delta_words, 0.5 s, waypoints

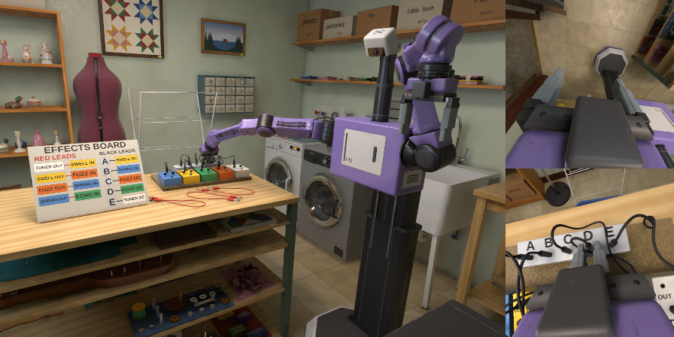R -259 464 1868, -33 74 58, 87 0 49, 18. L 407 109 783, 0 100 0, -50 0 86, 94. Base. Camera 1413, 1 26 97, 100 -3 0

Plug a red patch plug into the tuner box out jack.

R right 30 up 69 near 72 tipnear 10 ccw 3 tipright 6 open 3 L right 0 B500500500
